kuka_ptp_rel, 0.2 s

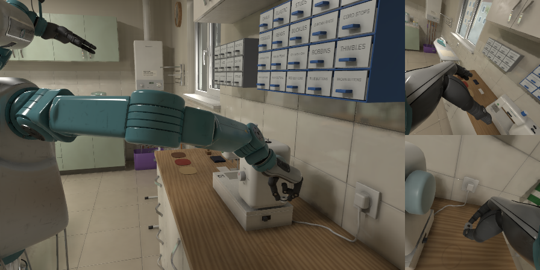R joints 47 96 -60 88 58 -44 90, 429 -680 169, 33 10 -94, 34 -94 2, 7, tips 15 31 124, 15 62 125, 6 44 68. L joints 131 38 -63 122 -99 90 -35, 381 43 601, 40 -79 -47, -87 -49 8, 96, tips 15 12 123, 21 -106 124, 4 -106 125. Torso joints 373. Camera -305 -847 503, 84 50 -21, 51 -86 0

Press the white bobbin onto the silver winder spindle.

R: PTP_REL {A1 2.62, A2 1.21, A3 5.09, A4 -1.28, A5 7.23, A6 -4.03, A7 -11.68}
R: GRIP(0.0)
